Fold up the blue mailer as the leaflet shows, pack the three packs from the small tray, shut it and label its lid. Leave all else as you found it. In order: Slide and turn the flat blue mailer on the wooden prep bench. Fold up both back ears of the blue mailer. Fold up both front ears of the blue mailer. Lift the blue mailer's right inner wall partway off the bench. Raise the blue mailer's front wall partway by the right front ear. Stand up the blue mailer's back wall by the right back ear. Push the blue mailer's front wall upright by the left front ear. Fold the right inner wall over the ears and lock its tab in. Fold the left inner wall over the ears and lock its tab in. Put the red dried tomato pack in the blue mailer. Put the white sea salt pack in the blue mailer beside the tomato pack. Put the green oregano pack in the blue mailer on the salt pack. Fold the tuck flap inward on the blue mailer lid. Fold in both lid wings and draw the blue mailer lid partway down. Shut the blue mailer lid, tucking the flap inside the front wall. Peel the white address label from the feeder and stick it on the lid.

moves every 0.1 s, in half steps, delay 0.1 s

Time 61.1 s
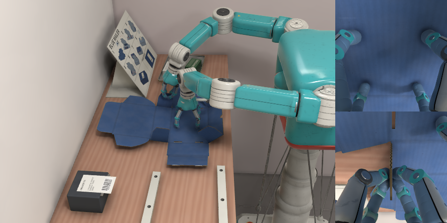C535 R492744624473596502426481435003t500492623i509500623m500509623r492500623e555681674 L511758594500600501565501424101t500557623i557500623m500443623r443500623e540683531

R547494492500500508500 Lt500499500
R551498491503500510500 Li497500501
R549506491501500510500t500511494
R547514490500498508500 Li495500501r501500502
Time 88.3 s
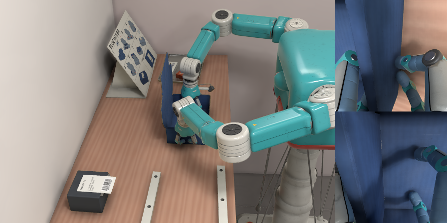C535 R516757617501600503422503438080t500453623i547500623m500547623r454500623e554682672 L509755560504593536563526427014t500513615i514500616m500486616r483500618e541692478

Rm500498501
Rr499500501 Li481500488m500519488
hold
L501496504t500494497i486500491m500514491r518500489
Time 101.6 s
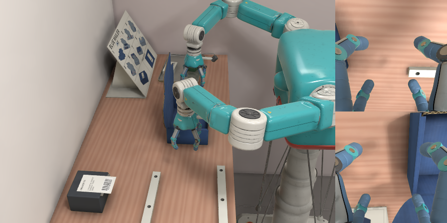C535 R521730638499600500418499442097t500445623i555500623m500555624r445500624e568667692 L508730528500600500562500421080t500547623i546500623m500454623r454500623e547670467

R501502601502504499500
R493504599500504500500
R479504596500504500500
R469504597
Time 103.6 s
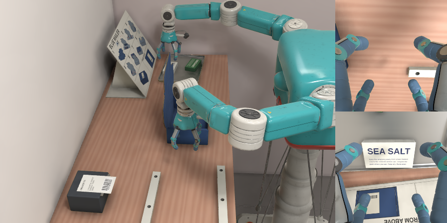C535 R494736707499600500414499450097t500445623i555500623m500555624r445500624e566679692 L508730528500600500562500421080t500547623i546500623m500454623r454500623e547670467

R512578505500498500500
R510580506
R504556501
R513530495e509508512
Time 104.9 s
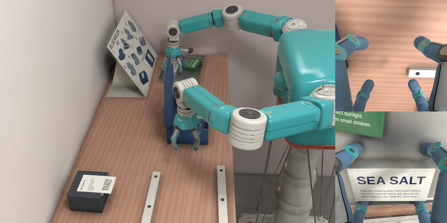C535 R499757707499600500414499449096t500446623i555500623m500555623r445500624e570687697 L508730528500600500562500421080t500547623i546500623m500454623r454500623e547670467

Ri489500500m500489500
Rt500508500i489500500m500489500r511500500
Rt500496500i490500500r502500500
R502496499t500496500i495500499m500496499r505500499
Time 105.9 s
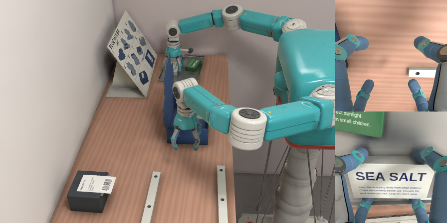C535 R499757707499600500414499449078t500453623i545500623m500545623r457500623e570687697 L508730528500600500562500421080t500547623i546500623m500454623r454500623e547670467

hold
R502448499
R504402499
R506390492500498500500
R510404483499494498500
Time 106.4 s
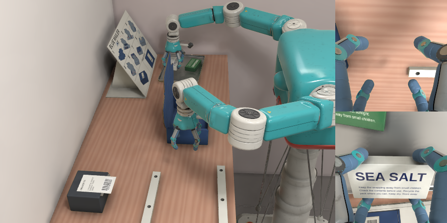C535 R500744707499600500414499449078t500453623i545500623m500545623r457500623e572679699 L508730528500600500562500421080t500547623i546500623m500454623r454500623e547670467

R516428467499484498500
R526454448500476500500
R534476431500470500500e530472519
R537490420500464500500
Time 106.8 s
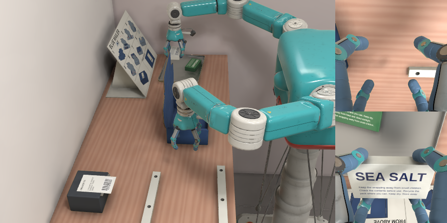C535 R504731699499600500422500438078t500453623i545500623m500545623r457500623e577672702 L508730528500600500562500421080t500547623i546500623m500454623r454500623e547670467

R538496414500462500500
R538496414500462500500m501486498
R540496415500462500500m501486498
R540496415500462500500m501486498
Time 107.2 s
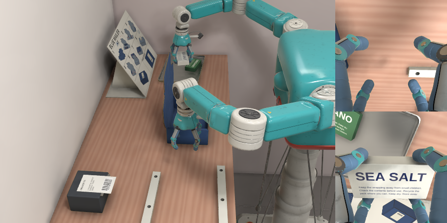C535 R512731680499600501442500418078t500453623i545500623m500545623r457500623e580670704 L508730528500600500562500421080t500547623i546500623m500454623r454500623e547670467

R538496414500462500500m501486498
R536496414499462498500m502486498e489492490
R530496416499462498500m502486498e481494484
R522498416500462500500m502486498e474498478
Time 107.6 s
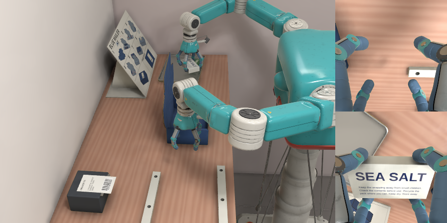C535 R519730662500600501468500405078t500453623i545500623m500544623r457500623e578669702 L508730528500600500562500421080t500547623i546500623m500454623r454500623e547670467

R514498418500464500500m502486498e468502473
R506498420498462501500m502486498e462504466
R500500419498462501500m502486498e458504459
R492500420500462500500m502486498e455504452
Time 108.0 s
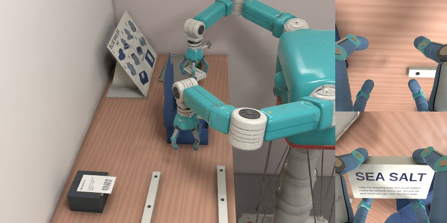C535 R522731644499600500497500400078t500453623i545500623m500544623r457500623e570670695 L508730528500600500562500421080t500547623i546500623m500454623r454500623e547670467

R488498422500462500500m502486498e456506449
R486498421500462500500m502486498e457506445
R486500423500464500500m502486498
R484500423500464500500m502486498
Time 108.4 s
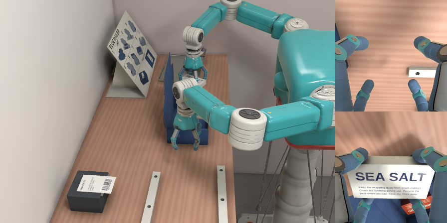C535 R519731627500600500525500403078t500453623i545500623m500544623r457500623e560671683 L508730528500600500562500421080t500547623i546500623m500454623r454500623e547670467

R484500422500462500500m503486498
R486500423501462502500m503486498
R487506427501464502500m503486498
R487518435500470500500m503486498
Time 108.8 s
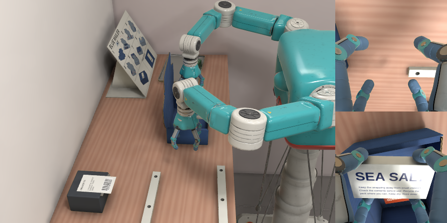C535 R515732610500600500551500414078t500453623i545500623m500544623r457500623e553673669 L508730528500600500562500421080t500547623i546500623m500454623r454500623e547670467

R491548457500480500500m503486498e483526457
R497576480498490501500m503486498e488536478
R500584494499496502500m503486498
R502580499m503486498
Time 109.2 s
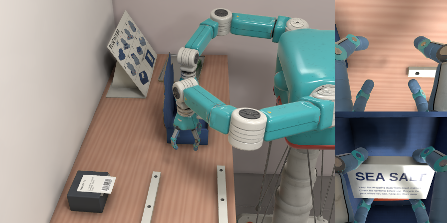C535 R513745602500600500562500422078t500453623i545500623m500544623r457500623e551681662 L508730528500600500562500421080t500547623i546500623m500454623r454500623e547670467

R502556499m503486498
R502536499m503486498
R501514502m503486498r511501499
R502502501m503486498
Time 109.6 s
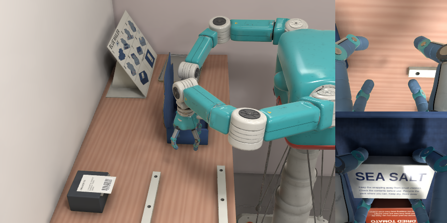C535 R513757602499600500562500422078t500453623i545500623m500544623r457500623e550687662 L508730528500600500562500421080t500547623i546500623m500454623r454500623e547670467

Rm503486498
Ri485501498m503486498
Rm503486498
Rm503486498
Rt500503500i492500499m502493499r505500499
Rt500501500i499500500m500499500r501500500
R502496499t500498500i501500500m500501500r499500500
R502494499t500497500i502500500m500502500r497500500
Rt500496500i503500500m500503500r496500500
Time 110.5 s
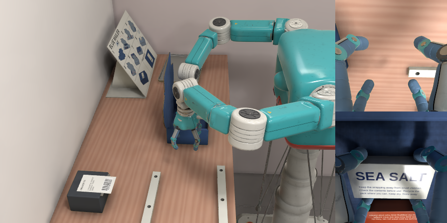C535 R513757602499600500562500422081t500451623i546500623m500546623r455500623e550687662 L508730528500600500562500421080t500547623i546500623m500454623r454500623e547670467

R502494499t500492500i508500500m500509500r490500500
R502470501t500494500i510500500m500510500r491500500
R502428501t500497500i506500500m500506500
R502398499
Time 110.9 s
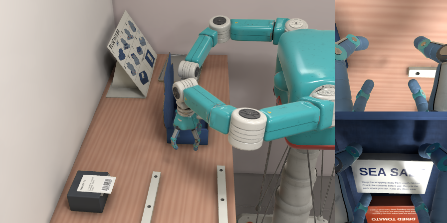C535 R513750602499600500562500422098t500444623i555500623m500555623r446500623e551683663 L508730528500600500562500421080t500547623i546500623m500454623r454500623e547670467

R504390499t500501500
R506408517e511446518
R512436545500504500500
R519466574501508498500
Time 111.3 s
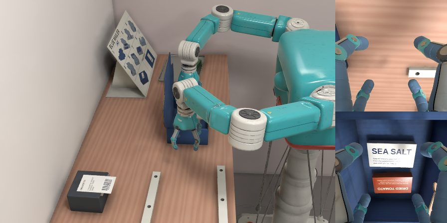C535 R514731606499600500561501421097t500445623i556500623m500555623r445500623e553672668 L508730527500600501562500421080t500547623i546500623m500454623r454500623e547670467

R522486593499508498500
R525498603500508500500
R525500605500508500500
R525500603500508500500e555490577
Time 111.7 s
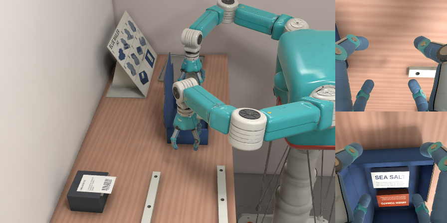C535 R519730628499600500556500417097t500445623i556500623m500555623r445500623e562671686 L508730528500600500562500421080t500547623i546500623m500454623r454500623e547670467

R523500606500510500500
R521502604500510500500
R517504605502508499500
R513504606502508499500
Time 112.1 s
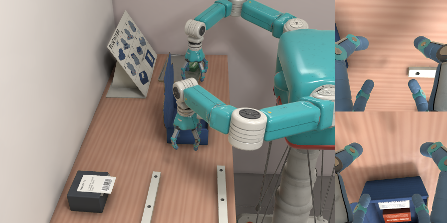C535 R523731651499600500550500413097t500445623i556500623m500555623r445500623e575670701 L508730528500600500562500421080t500547623i546500623m500454623r454500623e547670467

R511504607500508500500
R507506608500508500500
R503508609500508500500e549498531
R503508607500508500500e543494524
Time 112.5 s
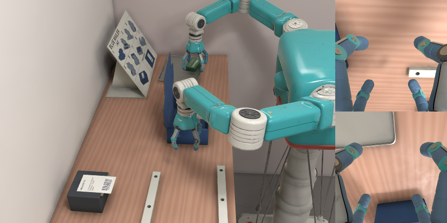C535 R524733674500600500545500411097t500445623i556500623m500555623r445500623e587671709 L508730528500600500562500421080t500547623i546500623m500454623r454500623e547670467

R503508607500506500500
R502508605502506499500
R500508605502508499500
R500508605501508502500
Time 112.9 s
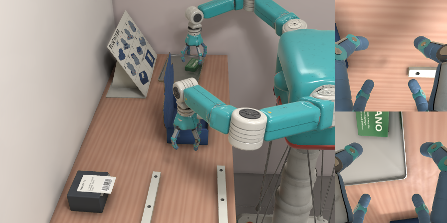C535 R524735697500600500540500408097t500445623i556500623m500555623r445500623e594671713 L508730528500600500562501421080t500547623i546500623m500454623r454500623e547670467

R503508607501508502500
R503506584500506500500
R502500541
hold
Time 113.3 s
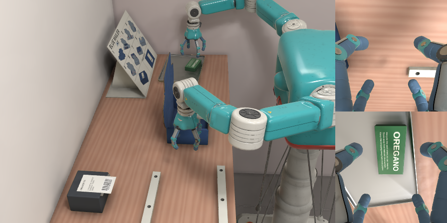C535 R524737714500600499536499407097t500445623i556500623m500555623r445500623e596673714 L508730528500600500562500421080t500547623i546500623m500454623r454500623e547670467

hold
hold
R507536504
R511572510
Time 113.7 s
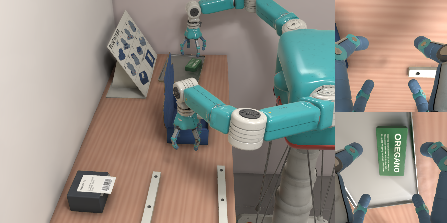C535 R524737714499600500536500407097t500445623i556500623m500555623r445500623e596673714 L508730528500600500562500421080t500547623i546500623m500454623r454500623e547670467

R510574508e494522502
R503554503
R494534502
R490526503
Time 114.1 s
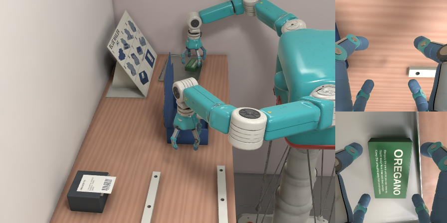C535 R525752716500600500536500407097t500445623i556500623m500555623r445500623e595678715 L508730528500600500562501421080t500547623i546500623m500454623r454500623e547670467

R490518503
R494516500
R498510501
Ri497500501
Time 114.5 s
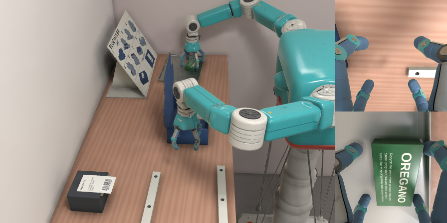C535 R523755716500600500536500407097t500445623i558500622m500555623r445500623e592681713 L508730527500600501562501421080t500547623i546500623m500454623r454500623e547670467

Ri496500501
hold
Rt500503500i492500501m500496500r503500500
R499500502t500507500i487500501m500490500r510500500
R493494504t500517499i472500499m500475498r525500498
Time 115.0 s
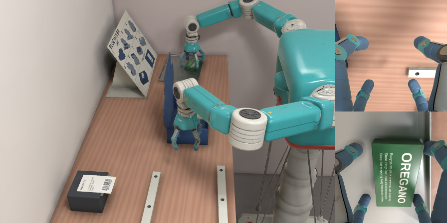C535 R523755716501600500536500407093t500447623i558500622m500554623r446500623e592681713 L508730527500600501562501421080t500547623i546500623m500454623r454500623e547670467

R488498503t500526496i459500493m500463492r537500492
R492506502t500495500i505500500m500506500r494500500
R498506501t500492500i510500500m500510500r491500500
Rt500491500i511500500m500511500r490500500
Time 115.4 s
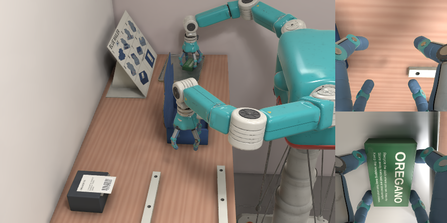C535 R521756716500600500536500407079t500453623i546500623m500546623r454500623e591682713 L508730527500600501562501421080t500547623i546500623m500454623r454500623e547670467

Ri507500500
Rt500499500i501500500m500501500r499500500
Rt500507500i495500500m500496500r504500500
Rt500514500i488500500m500488500r512500500
